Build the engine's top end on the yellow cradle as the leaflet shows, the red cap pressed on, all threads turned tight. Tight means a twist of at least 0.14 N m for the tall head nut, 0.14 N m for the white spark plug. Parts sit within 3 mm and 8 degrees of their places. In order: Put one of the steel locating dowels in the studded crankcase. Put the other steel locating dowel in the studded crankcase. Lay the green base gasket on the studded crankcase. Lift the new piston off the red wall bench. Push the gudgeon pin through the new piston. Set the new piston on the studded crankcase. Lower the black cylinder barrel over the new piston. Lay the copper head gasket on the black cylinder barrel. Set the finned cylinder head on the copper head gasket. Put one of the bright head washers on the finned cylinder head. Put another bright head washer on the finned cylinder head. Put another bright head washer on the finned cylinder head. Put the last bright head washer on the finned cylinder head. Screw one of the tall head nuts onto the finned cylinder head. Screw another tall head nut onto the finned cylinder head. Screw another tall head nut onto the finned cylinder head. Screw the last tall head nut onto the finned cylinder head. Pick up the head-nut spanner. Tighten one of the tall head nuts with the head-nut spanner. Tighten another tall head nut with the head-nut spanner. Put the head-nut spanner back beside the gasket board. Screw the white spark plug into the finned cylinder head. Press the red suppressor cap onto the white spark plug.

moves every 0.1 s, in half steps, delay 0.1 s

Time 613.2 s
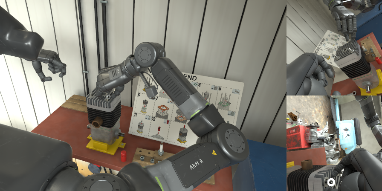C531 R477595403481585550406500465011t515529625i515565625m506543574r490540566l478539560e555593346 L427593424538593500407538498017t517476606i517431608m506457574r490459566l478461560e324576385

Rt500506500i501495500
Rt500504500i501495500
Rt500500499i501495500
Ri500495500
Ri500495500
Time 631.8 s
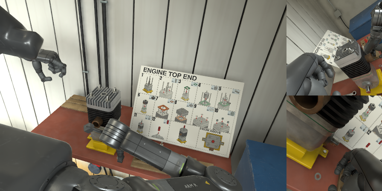C531 R490652391500600500540501592011t517528607i518566608m506543574r490540566l478539560e550621338 L427593424538593500407538498017t517476606i517431608m506457574r490459566l478461560e324576385

R479506507500520500500e466516531
R491502503500510500500
hold
hold
hold
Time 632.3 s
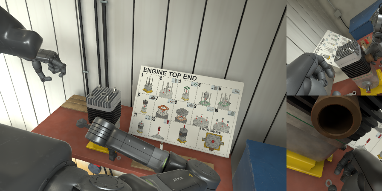C531 R486654393500600500551500586011t517528607i518566608m506543574r490540566l478539560e545623343 L427593424538593500407538498017t517476606i517431608m506457574r490459566l478461560e324576385

hold
hold
R503498497
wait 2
R502498499
hold
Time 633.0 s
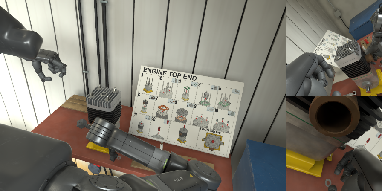C531 R487654393500600500551500586011t517528607i518566608m506543574r490540566l478539560e546623342 L427593424538593500407538498017t517476606i517431608m506457574r490459566l478461560e324576385

hold
R501506497
R501514497
R501522496
R501524496
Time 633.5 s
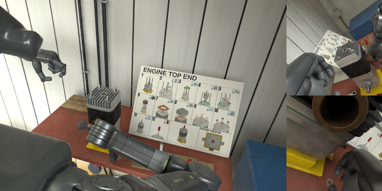C531 R487656393500600500551500586011t517528607i518566608m506543574r490540566l478539560e546624342 L427593424538593500407538498017t517476606i517431608m506457574r490459566l478461560e324576385

R501520497
R502512499
hold
hold
hold
Rt500505500i500496501
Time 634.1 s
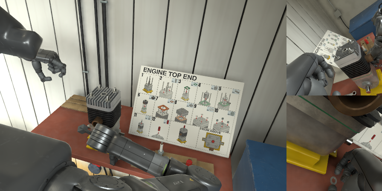C531 R487659393500600500551500586011t517528606i518566607m506543574r490540566l478539560e546626340 L427593424538593500407538498017t517476606i517431608m506457574r490459566l478461560e324576385

hold
Ri500496501
Ri501495500
hold
Rt501502500i501495500
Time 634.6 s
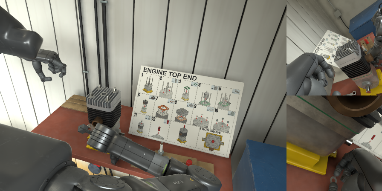C531 R487659393500600501551500586004t517533606i518560607m506543574r490540566l478539560e546626340 L427593424538593500407538498017t517476606i517431608m506457574r490459566l478461560e324576386

Ri500496501
Rt501499500i500499500
Rt500502498i500497498m500500498r500500497l501500498
Rm500500497
Rt500504498i500496499m500500497r500500497l501501497
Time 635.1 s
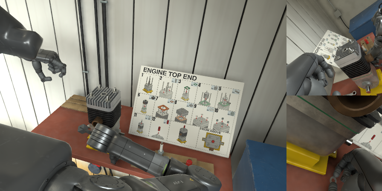C531 R487659393500600501551500586003t518533606i518559607m506543572r490540564l479539558e546626340 L427593424538593500407538498017t517476606i517431608m506457574r490459566l478461560e324576385

R501502496m500500497r500500497l501500497
Ri501496499m500500497r500500497l501500498
Rm500500497r500500497l500500498
hold
R501502496m500500497r500501497l500500498
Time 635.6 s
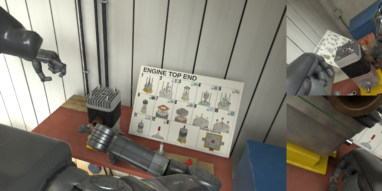C531 R487659393500600501551499586003t518533606i519559607m506543568r490540560l479540555e546626340 L427593424538593500407538498017t517476606i517431608m506457574r490459566l478461560e324576385

R501498496
R501496496m500501498l500501498
R501492497
R499486498m500501499r500501499
R499482498
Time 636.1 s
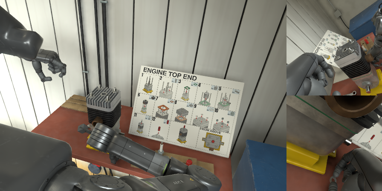C531 R487658393500600500551500586003t518533606i519559608m506544565r490541558l478540553e546625340 L427593424538593500407538498017t517476606i517431608m506457574r490459566l478461560e324576385

R501480497
R502478499
R501482497
R499490498
hold
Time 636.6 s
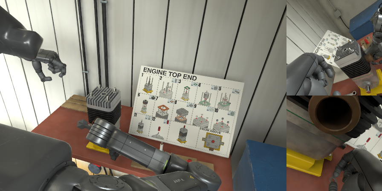C531 R487654393500600500551500586003t518533606i519559608m506545565r490542558l478541552e546624342 L427593424538593500407538498017t517476606i517431608m506457574r490459566l478461560e324576385

hold
hold
R501488496499496498500
R502474493499492496500
R503452490500484494500e514462516
R504432488499478492500e525430523
